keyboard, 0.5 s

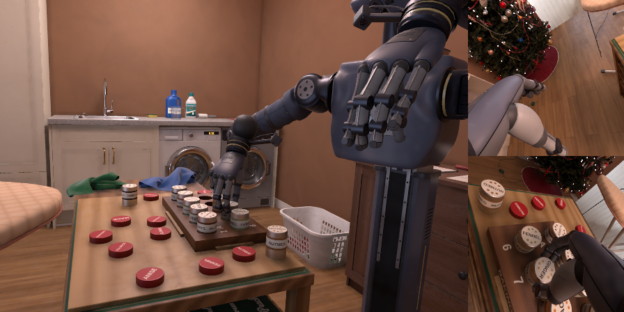R 1 263 847, 0 100 0, -44 0 -90, 44, tips 14 17 124, 22 75 125, 4 75 126, -10 43 56, -22 42 51. L 182 33 421, 0 100 0, 76 0 65, 96, tips 15 12 123, 21 -106 124, 4 -106 125, -13 -107 122, -28 -104 102. Base. Camera 334, 1 16 99, 100 -4 0

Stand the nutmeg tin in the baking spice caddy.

R> d21 r28 s29 q3 z11 thumb 1 -3 0 index 1 4 0 middle 2 5 0 ring 0 -1 8 little 0 -3 7
